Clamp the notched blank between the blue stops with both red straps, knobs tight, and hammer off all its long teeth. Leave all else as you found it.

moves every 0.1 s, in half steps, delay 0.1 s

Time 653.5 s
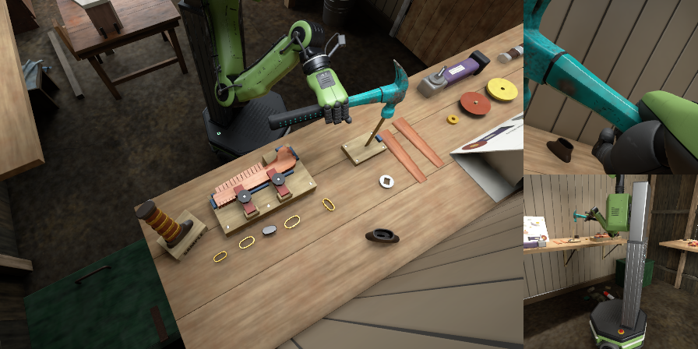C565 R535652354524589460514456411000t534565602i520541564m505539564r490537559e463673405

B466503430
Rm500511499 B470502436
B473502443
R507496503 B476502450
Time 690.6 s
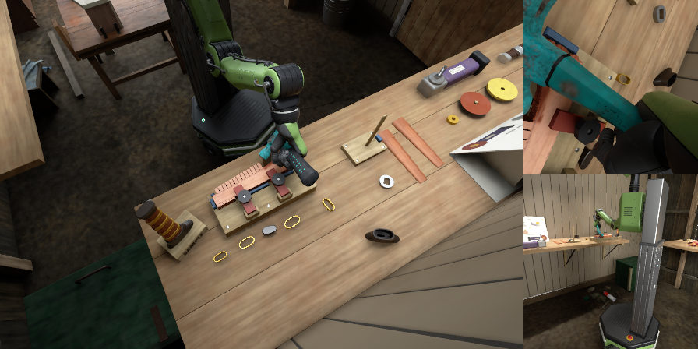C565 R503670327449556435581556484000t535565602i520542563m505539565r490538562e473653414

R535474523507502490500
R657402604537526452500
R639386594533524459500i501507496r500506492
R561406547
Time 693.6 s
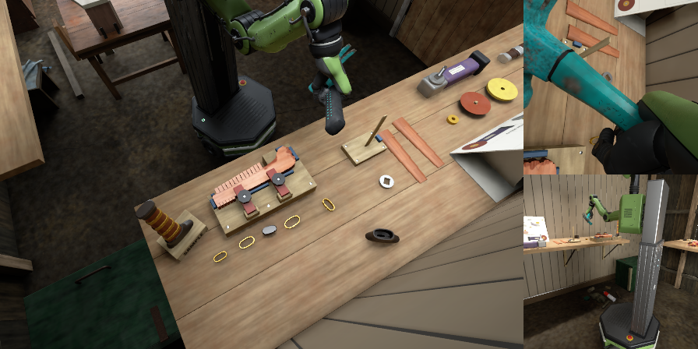C565 R531641358458585468590537479000t534565602i521542563m505539564r490537559e493635418

R510492503i499507495m500510498
R494506492502498501500
R476524476500496506500
R448548458500492515500
R426562447499490518500
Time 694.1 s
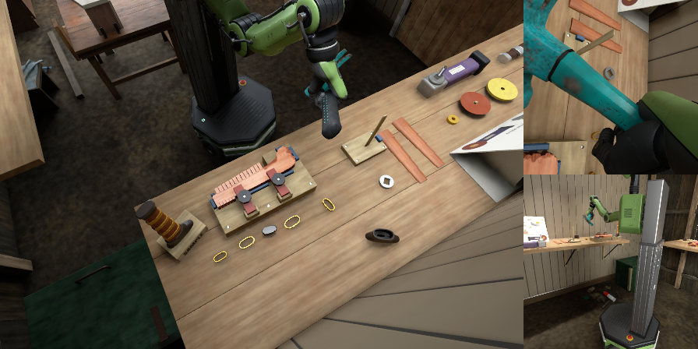C565 R527645355455582466589540480000t534565602i520542563m505539564r490537559e488639416

R427558452497490518500
R442540464498490514500i500506495
R470516483500494508500
Ri501506495
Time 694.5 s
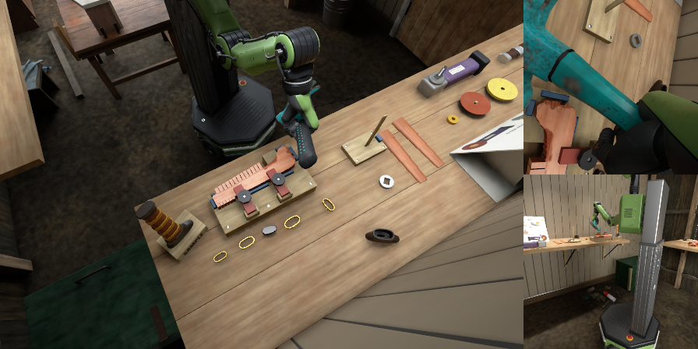C565 R511657345446574460584552483000t534565602i520542563m505539564r490537559e480646413

hold
R508494502505500497500
R508494502
hold
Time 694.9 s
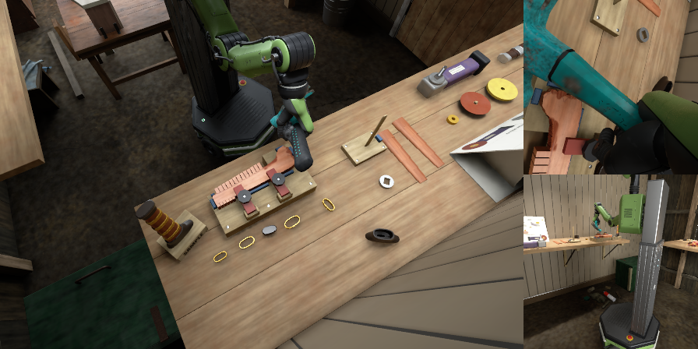C565 R510658345445573459583553483000t534565602i521542563m505539564r490537559e480646413

R525480507505504491500
R546466513505508483500r499506492
R572444523505512474500
R589430530506516471500
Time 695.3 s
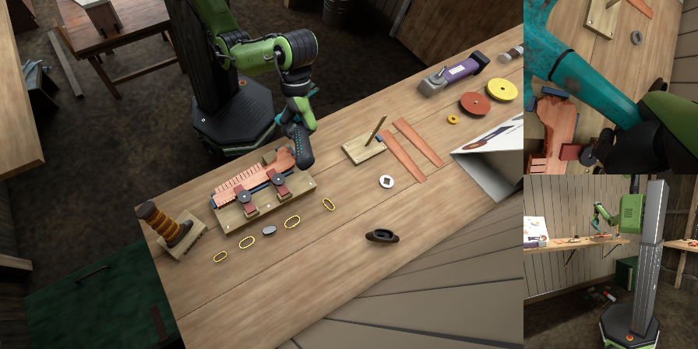C565 R515654346449577462586547480000t534565602i521542563m505539565r490537559e484642414

R585430531506514471500
R566444525505512476500
R539464516504506485500
R516486503504500495500
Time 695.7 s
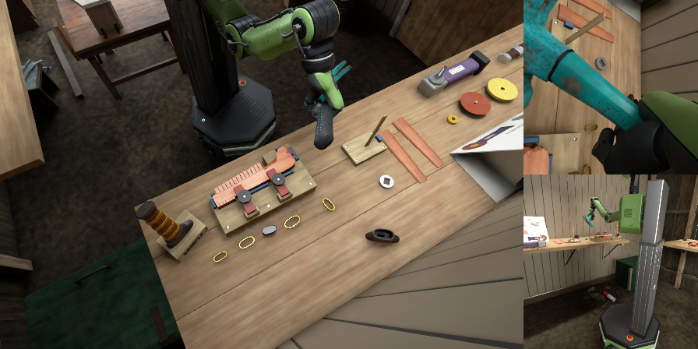C565 R529644352459585467590533472000t534565602i521542563m505539564r490537559e490635416

R451564440484478518500
R373652363462454545500
R291692324450444571500
R254664336451446582500
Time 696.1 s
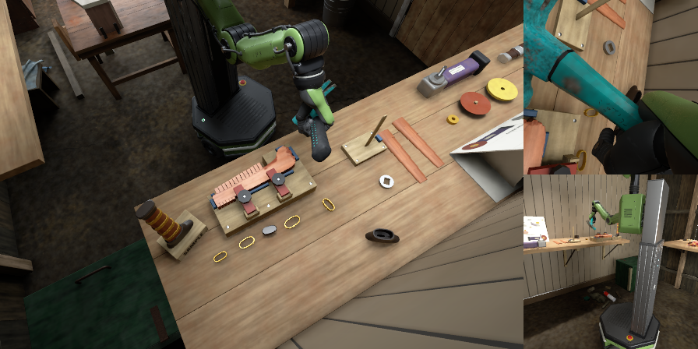C565 R518657339453573450588543480000t534565602i521541563m506539565r490537559e481646414

R404548445482478532500i500506495
R495498494496496501500r500505487
R490504493
hold
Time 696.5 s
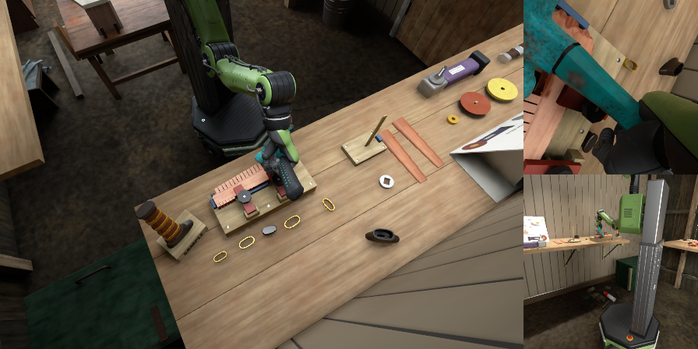C565 R501669326447558438581556482000t534565602i521542563m506540565r490537562e470653412

R493504496r499505488
hold
R499504498498494501500i499505494
R513492506502498494500r499505488
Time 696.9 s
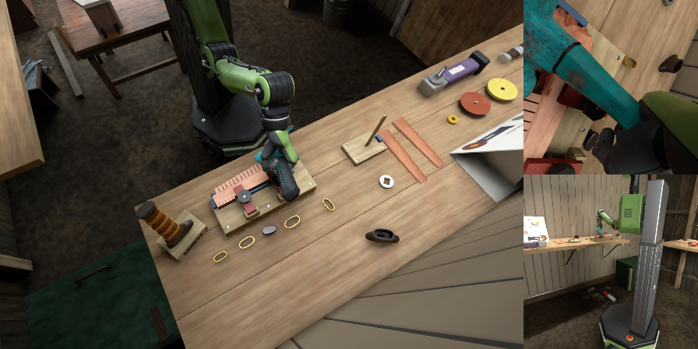C565 R501669326447558438581555481000t534565602i521542563m506539565r490537562e470654412

R532476520508502488500
R561450543514508479500r500506488e540474505
R582430563518514474500e554456509
R591410574521516471500e559434513
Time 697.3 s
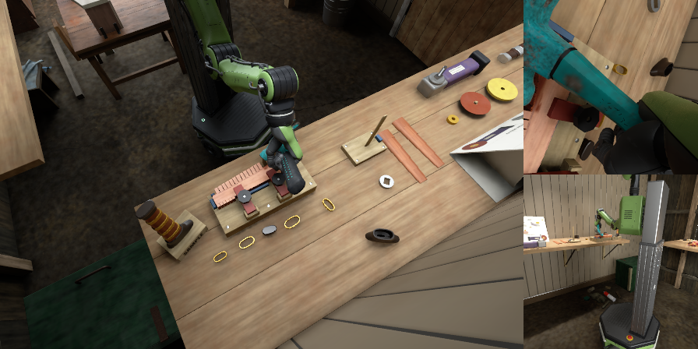C565 R509664332450566445585548480000t534565602i520542563m505539564r490537559e477650412

R588410577525518472500i500505495e561428513
R576410574526518476500r499506490e556428514
R566416567525516480500e547428516
R551430554519512485500e535440514
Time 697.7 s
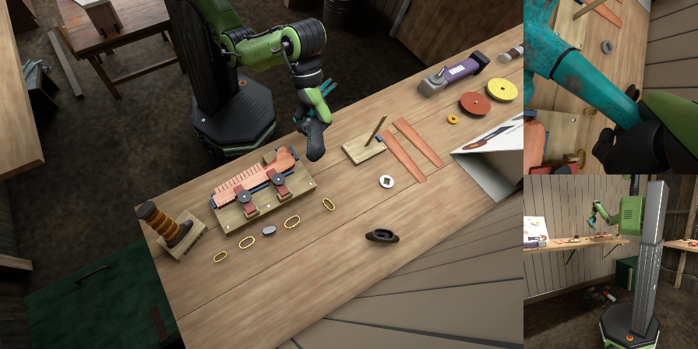C565 R525647348457581461590535475000t534565602i520541563m505539564r490537559e488639415

R538448540514508489500e526454512
R524468519e512468508
R497506489501496502500e494496500
R432596411478474527500r500506491e442562485
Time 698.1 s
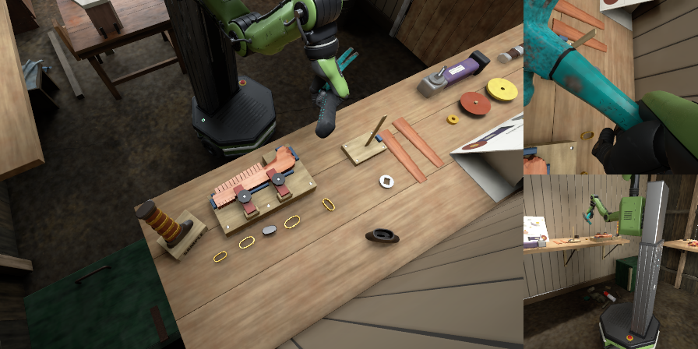C565 R530640354460586467591532473000t534565602i520541563m505539564r490537559e491636416

R363678341455452554500m499511499e387616480
R296706315447440576500i501506495e342630485
R306660358456450571500e356598495
R474516482495490511500e479510500
